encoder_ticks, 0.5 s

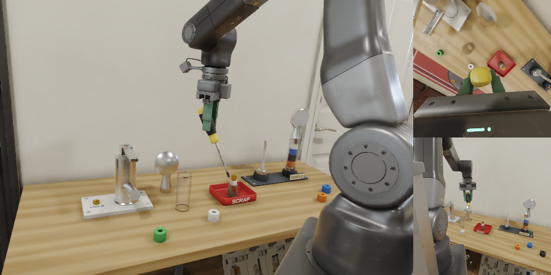R joints 15 26 95 0 58 -24, 473 -183 238, 1 0 -100, 17 -99 0, 33. Torso joints 502. Base. Camera 91 495 415, 48 -84 -26, -85 -51 8
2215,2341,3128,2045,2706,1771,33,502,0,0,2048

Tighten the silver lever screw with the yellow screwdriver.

2182,2338,3033,2154,2756,1326,1,502,0,0,2048
